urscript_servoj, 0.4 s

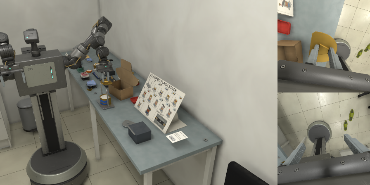R joints 142 31 -89 126 -84 53 -171, 341 -181 350, 0 0 -100, 0 -100 0, 110. L joints -1 135 10 133 -55 30 -30, 359 423 246, 12 0 -99, 0 -100 0, 29. Torso joints 699. Base. Camera 2011 -127 1039, -79 40 -46, 45 89 -1
servoj([2.4858, 0.5324, -1.5508, 2.1962, -1.4620, 0.9189, -2.9846]) # right
rq_move(0) # right
servoj([-0.0235, 2.3496, 0.1754, 2.3274, -0.9668, 0.5162, -0.5162]) # left
rq_move(189) # left
set_torso([0.699])
set_base([0.000, 0.000, 0.0000])

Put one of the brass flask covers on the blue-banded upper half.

servoj([2.4827, 0.5321, -1.5558, 2.1912, -1.4642, 0.9155, -2.9926]) # right
servoj([-0.0303, 2.3537, 0.1791, 2.3212, -0.9654, 0.5192, -0.5170]) # left
rq_move(224) # left
set_base([-0.057, 0.000, 0.0011])
